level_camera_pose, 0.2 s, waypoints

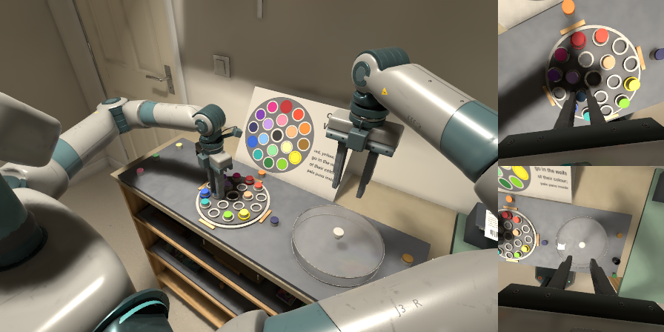R 218 416 466, 0 100 0, 81 0 -58, 44. L -111 611 667, 0 100 0, 64 0 -77, 25. Base. Camera 664, -1 61 80, 100 1 0
R555604367500600500581500442044 L472653417500600500564500423025 B500500500

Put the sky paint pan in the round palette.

L472653417500600500564500423037
